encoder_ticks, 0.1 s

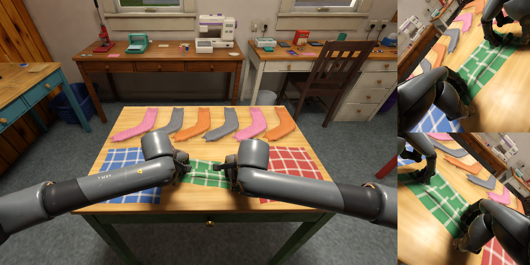R joints 36 63 -59 127 35 -76 76, 496 -154 137, -17 1 -99, 98 -5 -17, 45, tips 17 16 123, 26 77 125, 6 77 125, -13 41 66. L joints 50 45 -67 112 41 -70 51, 532 28 137, -13 10 -99, -88 44 16, 44, tips 17 -16 124, 26 -75 125, 6 -77 124, -13 -41 67. Torso joints 589. Base. Head -5 41. Camera 133 -8 687, 75 -7 -66, -9 -100 0
2458,2767,1372,3495,2443,1182,2909,45,17,16,123,26,77,125,6,77,125,-13,41,66,2619,2560,1286,3328,2511,1248,2629,44,17,-16,124,26,-75,125,6,-77,124,-13,-41,67,589,0,0,2048,1990,2518

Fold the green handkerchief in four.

2465,2762,1377,3474,2454,1190,2896,46,17,16,123,26,79,125,6,77,125,-14,41,66,2629,2544,1286,3296,2520,1254,2616,46,17,-16,124,26,-80,126,6,-79,125,-14,-40,66,589,0,0,2048,1990,2519
